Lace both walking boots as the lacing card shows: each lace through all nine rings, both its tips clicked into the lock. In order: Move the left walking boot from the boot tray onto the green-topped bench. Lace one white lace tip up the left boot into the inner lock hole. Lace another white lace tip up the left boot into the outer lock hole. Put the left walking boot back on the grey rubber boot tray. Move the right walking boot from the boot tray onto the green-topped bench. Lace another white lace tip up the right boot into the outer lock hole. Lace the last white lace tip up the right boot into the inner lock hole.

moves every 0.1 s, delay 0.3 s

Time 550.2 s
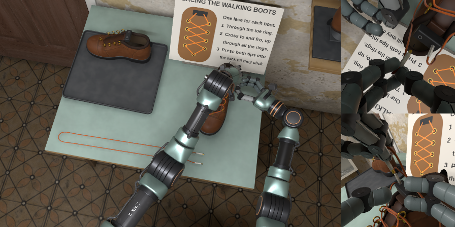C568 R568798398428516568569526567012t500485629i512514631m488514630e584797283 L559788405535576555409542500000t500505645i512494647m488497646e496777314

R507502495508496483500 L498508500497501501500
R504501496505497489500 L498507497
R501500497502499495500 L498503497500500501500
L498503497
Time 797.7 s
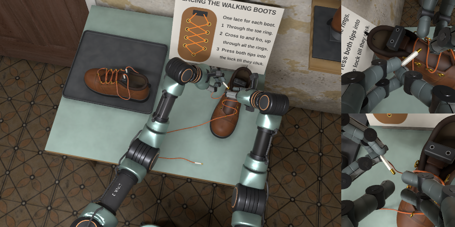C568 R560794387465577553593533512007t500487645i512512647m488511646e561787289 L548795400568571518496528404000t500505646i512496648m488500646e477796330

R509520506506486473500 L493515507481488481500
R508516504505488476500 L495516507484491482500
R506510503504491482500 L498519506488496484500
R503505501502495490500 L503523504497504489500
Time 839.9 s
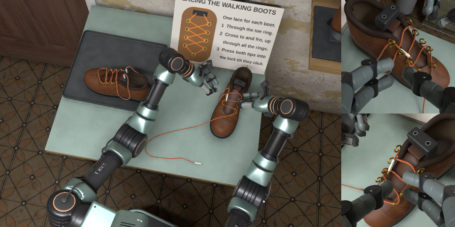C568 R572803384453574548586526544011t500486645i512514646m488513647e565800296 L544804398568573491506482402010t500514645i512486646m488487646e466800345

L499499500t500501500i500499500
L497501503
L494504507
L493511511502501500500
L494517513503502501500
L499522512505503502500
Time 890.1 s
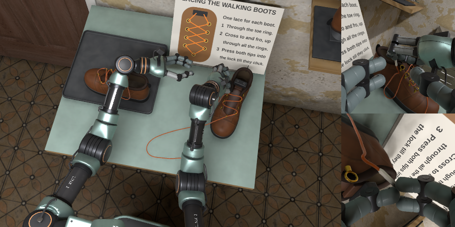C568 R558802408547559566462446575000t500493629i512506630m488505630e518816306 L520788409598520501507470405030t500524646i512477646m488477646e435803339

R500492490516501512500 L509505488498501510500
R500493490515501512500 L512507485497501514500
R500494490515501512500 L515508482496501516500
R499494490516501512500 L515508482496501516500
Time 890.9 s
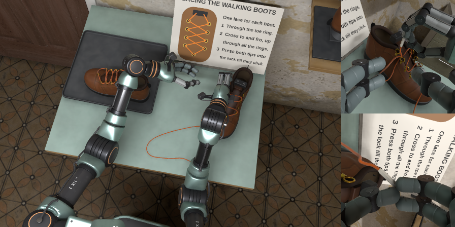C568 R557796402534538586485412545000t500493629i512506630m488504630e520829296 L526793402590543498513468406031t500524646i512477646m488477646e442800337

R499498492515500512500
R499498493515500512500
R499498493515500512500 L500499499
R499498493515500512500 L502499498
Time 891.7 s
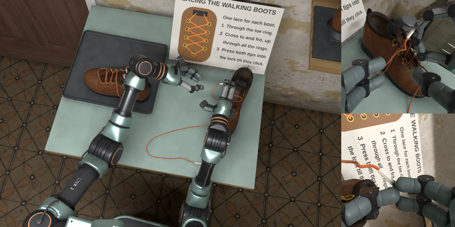C568 R556794396528507596517402502000t500493629i512506630m488504630e520841282 L529795398586551497516468407031t500524646i512477646m488477646e445797336

L517500496
L515501497
L512500497
L507500497
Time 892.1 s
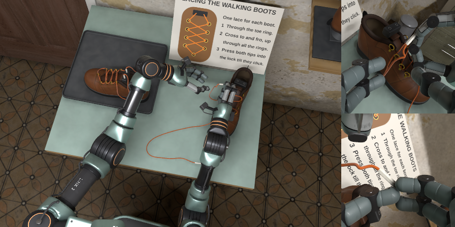C568 R556793395528500596525403493000t500493629i512506630m488504630e520843280 L535795397586551497516468406031t500524646i512477646m488477646e448794335

L503499498
L500499499
hold
hold
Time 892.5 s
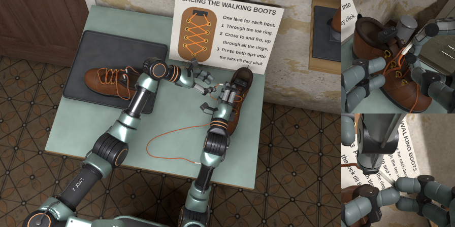C568 R556793395528500596525403493000t500493629i512506630m488504630e520843279 L541796396586551497516468407031t500524646i512477646m488477646e450792334

hold
hold
L498499499
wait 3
L500499499t500495500i500505500m500505500
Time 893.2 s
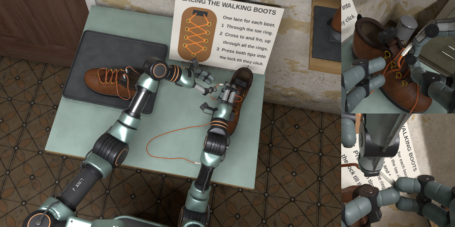C568 R556793395528500596525403493000t500493629i512506630m488504630e520843279 L540796397586551497516468407031t500524646i512477646m488477646e450791334

L502499499501501500500
L504500499502502499500t500495500m500505500
L506501499503502499500t500495500i500505500m500505500
L506501499503502499500t500495500i500505500m500505500
L505500499502502499500t500497499i500502500m500502500
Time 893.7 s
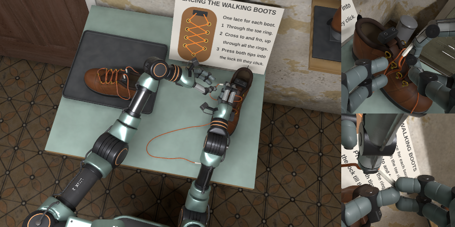C568 R556793395528500596525403493000t500493629i512506630m488504630e520843279 L541796397586551497515469406023t500520646i512481646m488481646e450791334

L504500499501501499500t500498500i500502500m500502500
L503501499t500497499i500502499m500502499
L502500498t500501500i500499500m500500501
L501500498t500501500i500501500m500501500
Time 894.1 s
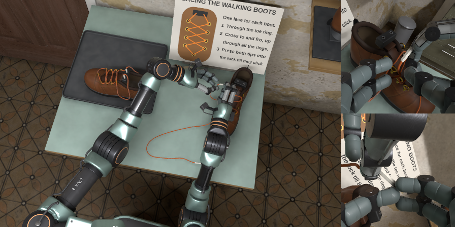C568 R556793395528500596525403493000t500493629i512506630m488504630e520843279 L544797397586550496512472405013t500515645i512485646m488485646e451787335

hold
hold
hold
hold
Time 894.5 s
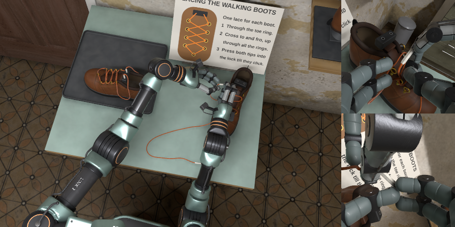C568 R556793395528500596525403493000t500493629i512506630m488504630e520843279 L545798397587550496512472405013t500515645i512486646m488486647e451787335

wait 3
L500499498t500497500i500503500m500504500
Lt500496500i500504500m500505500
Lt500496500i500504500
Lt500496500i500504500m500505500
Lt500496500i500504500m500505500
Lt500495500i500504500m500506499
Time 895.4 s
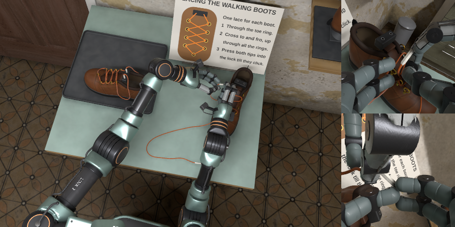C568 R556793395528500596525403493000t500493629i512506630m488504630e520843279 L545798397587550496512472405007t500513645i512489646m488489647e451786334

Lt500495500i500505500m500507499
Lt500495500i500505500m500506500
Lt500494500i500506500m500506500
Lt500493499i500506499
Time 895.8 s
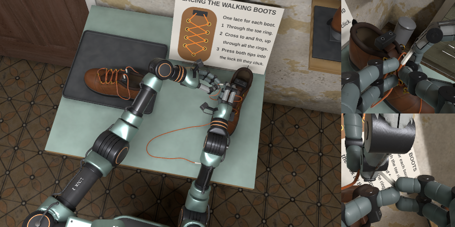C568 R556793395528500596525403493000t500493629i512506630m488504630e520843279 L545798397587550496512472405000t500508646i512493647m488494647e451786334

Lt500494498i500505498m500506498
Lt500490495i500509496m500509496
Lt500488494i500510495m500511495
Li500510496
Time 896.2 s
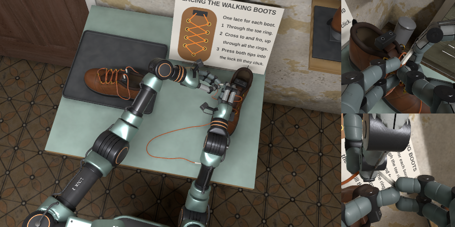C568 R556793395528500596525403493000t500493629i512506630m488504630e520843279 L545798397587550496512472405000t500507647i512494648m488495649e451786334

hold
hold
hold
hold
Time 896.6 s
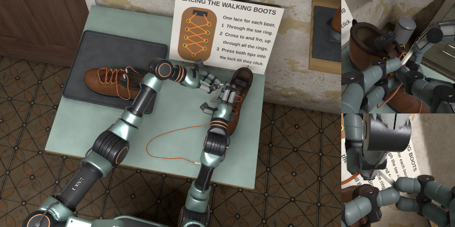C568 R556793395528500596525403493000t500493629i512506630m488504630e520843279 L545798397587550496512472405000t500506646i512495648m488498648e451786334

hold
hold
hold
hold
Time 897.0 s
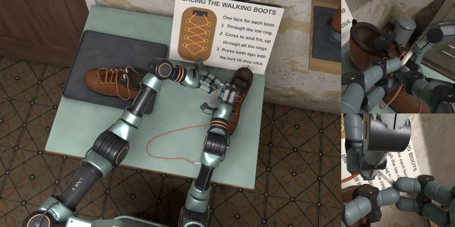C568 R556793395528500596525403493000t500493629i512506630m488504630e520843279 L545798397587550496512472405000t500506646i512495648m488498648e451786334

hold
hold
Rt500501500i500499500
Rt500498500i500501500m500501500
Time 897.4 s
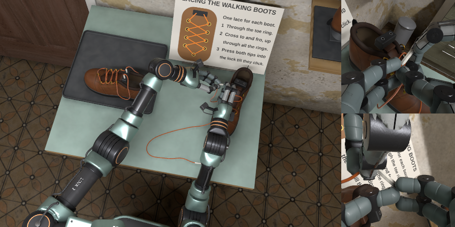C568 R556793395528500596525403493000t500493629i512506630m488504630e520843279 L545798397587550496512472405000t500506646i512495648m488498648e451786334

Rt500497500i500503500m500503500
Rt500495500i500505500m500505500
Rt500494500i500506500m500507500
Rm500506501
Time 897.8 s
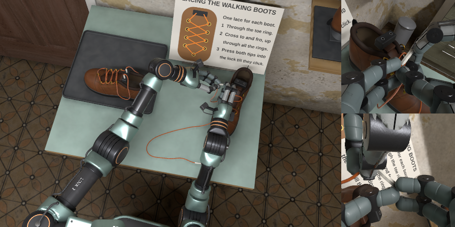C568 R556793395528500596525403493000t500492629i512506630m488505630e520843279 L545798397587550496512472405000t500506646i512496648m488498648e451786334

Rt500498501 Lt500491496i500508497m500507497
Ri500502501 Lt500493497i500506497m500506497
Lt500494498i500505498m500505498
R500498498
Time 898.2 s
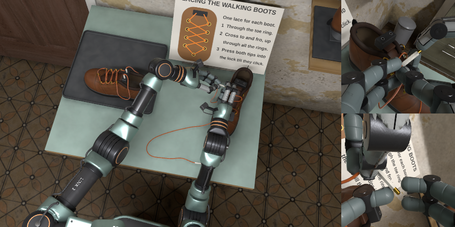C568 R556793395528500596525403493009t500486629i512512630m488512630e520843279 L545798397587550496512472405000t500506646i512496648m488498648e451786334

R500497496m500501500
R502496492 Lt500494497
R505495488
R507494484
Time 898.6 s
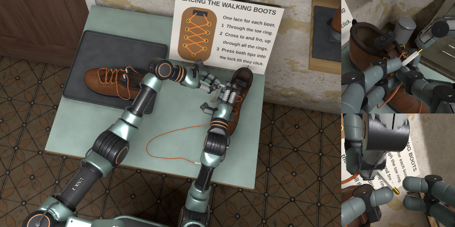C568 R556793395528500596525403493009t500486630i512513631m488512630e520843279 L545798397587550496512472405000t500506647i512496648m488497648e451786334

R509493482
R509492482
R507494487
R504496492
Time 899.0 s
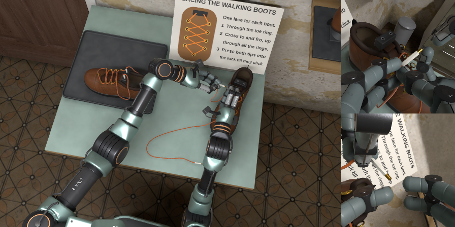C568 R558792389528500596525403493010t500486630i512513631m488513630e522844277 L545798397587550496512472405000t500506646i512496648m488498648e451786334

R502498496
hold
hold
hold
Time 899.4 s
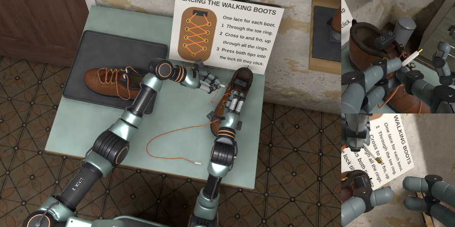C568 R561790385528500596525403493010t500486630i512513631m488513630e528845274 L545798397587550496512472405000t500506646i512496648m488498648e451786334

hold
Rt500498502i500502502m500502502
Rt500487511i500513511m500513511
Rt500466518i500535517m500535518
Rt500450514i500546514m500546514
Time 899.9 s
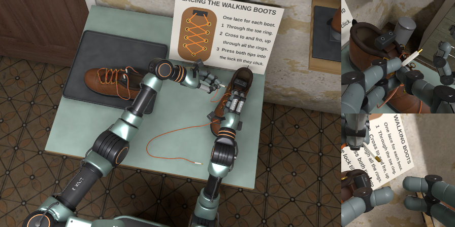C568 R561790385528500596525403493010t500486630i512513631m488513630e528845274 L545798397587550496512472405000t500506646i512496648m488498648e451786334

Rt500455505i500542505m500542505
Rt500471498
Rt500486497i500516498m500516498
Ri500509498
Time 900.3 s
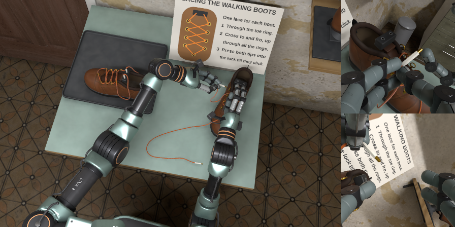C568 R561790385528500596525403493072t500455648i512544648m488544648e528845274 L545798397587550496512472405000t500506646i512496648m488498648e451786334

Ri500505499
R499498499t500508500i500492500m500492500
R499496499t500512500i500488500m500488500
R499495499t500511499i500489499m500490499
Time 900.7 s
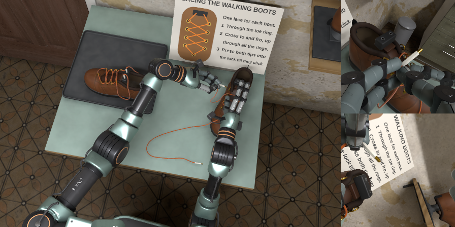C568 R561790385528500596525403493126t500426646i512573647m488573647e528845274 L545798397587550496512472405000t500506646i512496648m488498648e451786334

Rt500509499i500490499m500490499
Rt500507500i500489500m500489500
Rt500506500i500488500m500488500
Rt500506500i500488500m500488500
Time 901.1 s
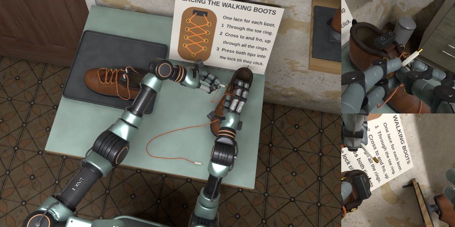C568 R561789385528500596525403493107t500437646i512561647m488562647e528845275 L545798397587550496512472405000t500506646i512496648m488498648e451786334

Rt500506500i500488500m500489500
Rt500507500i500488500m500488500 L496499499
Rt500508500i500488500m500488500 L492499500 B501499497
Rt500509500i500488500m500488500 L487499502500498500500 B502498492
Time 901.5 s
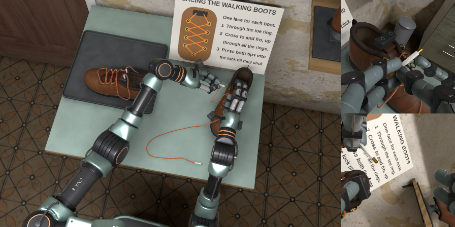C568 R561789385528500596525403493085t500445646i512547647m488547647e528845275 L545798397587550496512472405000t500506647i512496648m488498648e451786334

R500499499t500509500i500488500m500488500 L482499503500497500500 B503497488
Rt500509500i500488500m500488500 L477500503500497500500 B504496485
Rt500511500i500488500m500488500 L473499504501497500500 B505495482
Rt500512500i500488500m500487500 L470499505500496500500 B505495480
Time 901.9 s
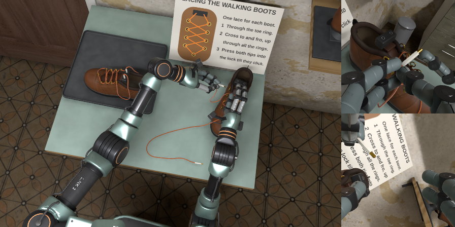C568 R562789384528500596525403493064t500453646i512535647m488535647e529845274 L545797397587550496512472405000t500506647i512496648m488498648e452789335

Rt500512500i500488500m500487500 L468499506500496500500 B506495479
Rt500512500i500494500m500494500 L466499506500496500500 B506494478
Rt500513500i500495500m500495500 L466499506500496500500 B506494478
Rt500513500 L469499505500496500500 B505495479
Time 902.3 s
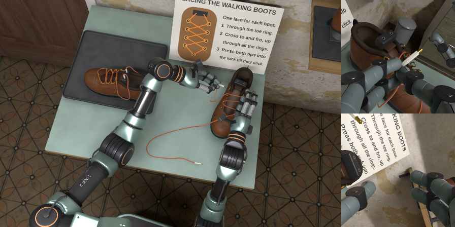C568 R574789379534500594524403491034t500468646i512519647m488519647e535845271 L544798397587550496512472405000t500506646i512496648m488498648e456801337

Rt500502499i500496499m500496499 L471498504500496499500 B505495480
Rt500504498i500495498m500495498 L475499504500497500500 B504496483
Rt500502500i500499500m500499500 L479500504500497500500 B504496486
Rt500506499i500498499m500498499 L484499503 B503497489
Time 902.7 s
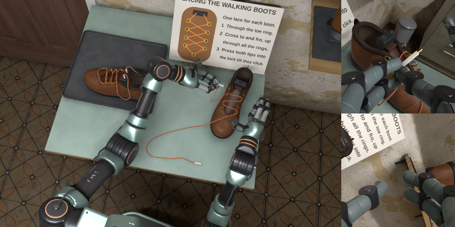C568 R585789373540500592524403490013t500483646i512513647m488513647e540845268 L544798397587550496512472405000t500506646i512496648m488498648e459808339

Rt500508498i500497499m500496499 L490499501500499500500 B502498493
Rt500502501i500502501m500502501 L495498500
Rt500499501i500503501m500503501
hold
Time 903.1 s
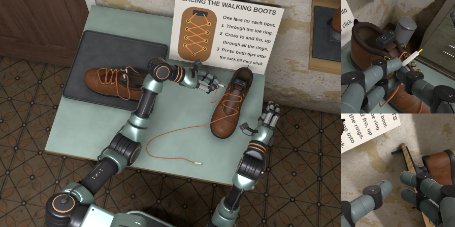C568 R592789369543500590523403489006t500486645i512510646m488510646e542845266 L545798397587550496512472405000t500506646i512496648m488498648e460811341

hold
hold
hold
hold
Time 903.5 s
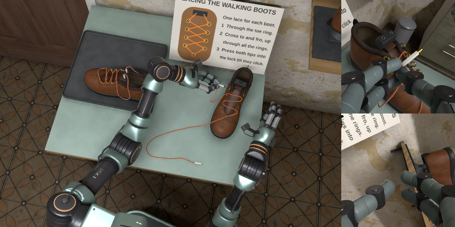C568 R593789369544500590523403489008t500487645i512512646m488512647e542845266 L544798397587550496512472405000t500506646i512496648m488498648e460811341

hold
R498502503498500503500 L500503501500501501500
R497506508496500507500 L500508504499501501500
R495511516493500512500 L500514508498502502500
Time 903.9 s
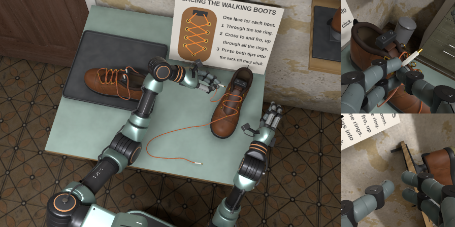C568 R593789369544500590523403489008t500487645i512512646m488512647e542845266 L544798397587550496512472405000t500506646i512496648m488498648e460811341

R493515523489500517500 L501521511498503503500
R490517527487500520500 L502524513498504504500
R487518526485500521500 L503525513497505504500
R482517524484500522500 L504523512497504504500
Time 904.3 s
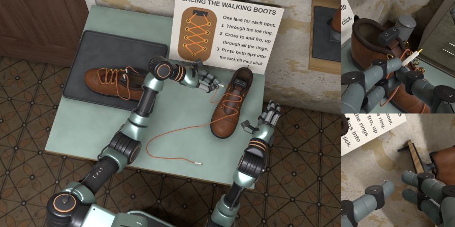C568 R592792372543508590532406493008t500487645i512512646m488512647e541843270 L545801399586551494511471405000t500506646i512496648m488498648e460810342

R477513521483500522500 L504521510498503503500
R472510517481501522500 L506517507
R469507511480502521500 L506512504
R467503506480503519500 L505507501
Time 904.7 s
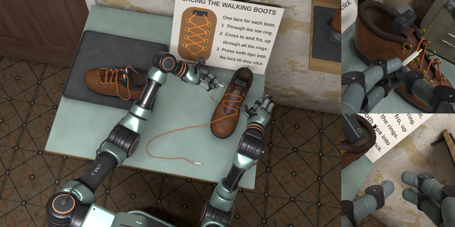C568 R586801385534542584563423512008t500487645i512512647m488512647e539830286 L547813405581556486506468406000t500506646i512496648m488498648e460799347

R466499502481503517500 L503503500
R471497500484502513500
R478497499488502509500
R487499499493501505500 L499499498
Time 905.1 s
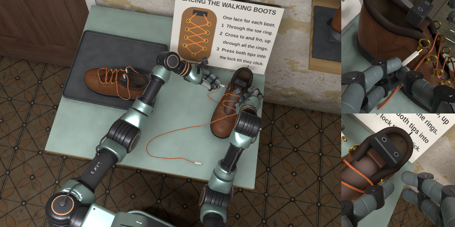C568 R573805390520570568583451527008t500487645i512512647m488512647e538816298 L550818407581557485505467406000t500506646i512496648m488498648e461795348

R495499499497500502500
hold
R500499499
hold
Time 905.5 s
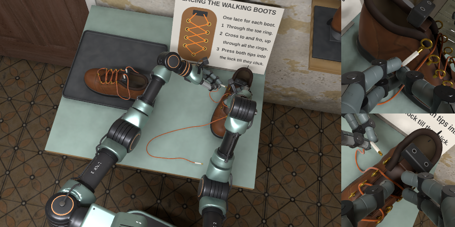C568 R565805390512582557589466531008t500487645i512512647m488512647e537810301 L550818407581557485505468406000t500506646i512496648m488498648e461795348

hold
hold
hold
L500498497
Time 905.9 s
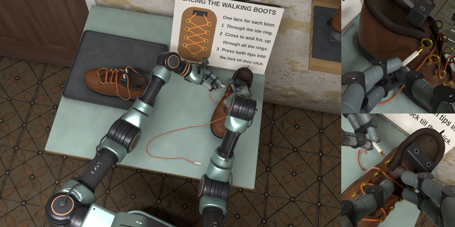C568 R565805390512582556589466531008t500487645i512512647m488512647e537810301 L550818407581557485505468406000t500506646i512496648m488498648e461795348

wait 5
R499501501500500499500 L500499498
R498503503501501497500 L501499497500500501500
R497505504502501496500 L503499496
R497505504502500496500 L503498496
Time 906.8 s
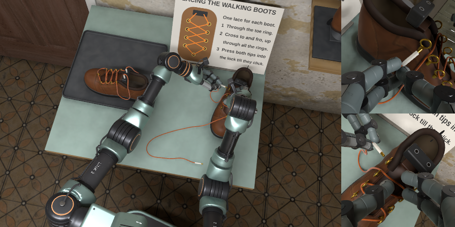C568 R565805390512582556589465531008t500487645i512512647m488512647e537810301 L550818407581557485505468406000t500506646i512496648m488498648e461795348

R499503503501500497500 L504497495
L506495493
R499499500 L507495492
R499499499 L507495492
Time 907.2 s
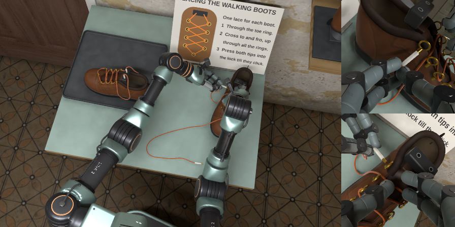C568 R564807392517580558587460530008t500487645i512512647m488512647e534812301 L551818406581557485506467406000t500506646i512496648m488498648e462795347

L506494493
R499500500 L505494493
R499502502 L505495493
R499504503 L504496494
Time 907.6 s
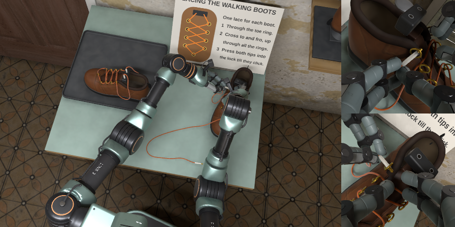C568 R564807392517580558587460530008t500487645i512512647m488512647e533811301 L554817403580557485506468406000t500506646i512496648m488498648e463795346

R499503502 L502497496
R499502501 L501497497t500493497i500506497
R499500500
hold
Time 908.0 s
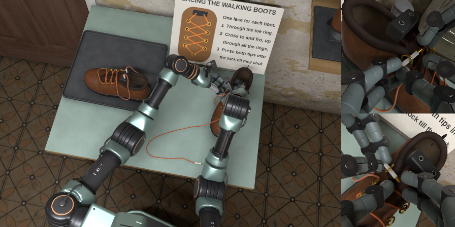C568 R564809394517580558587460530008t500487645i512512647m488512647e533811301 L556815402580557485506468406000t500506646i512496648m488498648e465796345

hold
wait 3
R500500500501500499500
R500501500
R500502501501499499500
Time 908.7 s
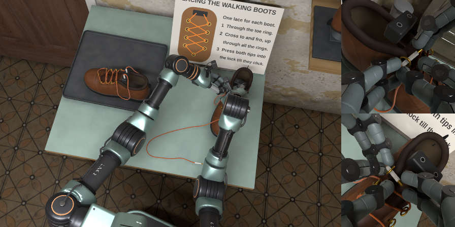C568 R564809394517580558587460530008t500487645i512512647m488512647e533812301 L556815401581557485506467406000t500506646i512496648m488498648e465796345

R500502501501499499500
R500502501
hold
hold
